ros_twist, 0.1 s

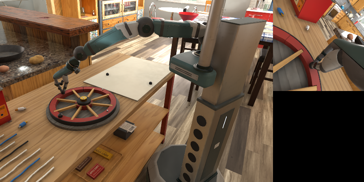R 452 675 63, 1 2 -100, 52 85 2, 0, tips 15 38 125, 17 52 125, 6 43 73. Base. Camera -560 927 617, 69 -53 -49, -58 -81 5

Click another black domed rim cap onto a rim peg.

twist: {linear: {x: 0.001, y: 0.002, z: -0.015}, angular: {x: 0.00, y: 0.00, z: 0.00}}
gripper: {position: 0.000}
thumb: {thumb_x: 0.000, thumb_y: 0.000, thumb_z: 0.000}
index: {index_x: 0.000, index_y: 0.000, index_z: 0.000}
middle: {middle_x: 0.000, middle_y: 0.000, middle_z: 0.000}
cmd_vel: {linear: {x: 0.000, y: 0.000}, angular: {z: 0.00}}
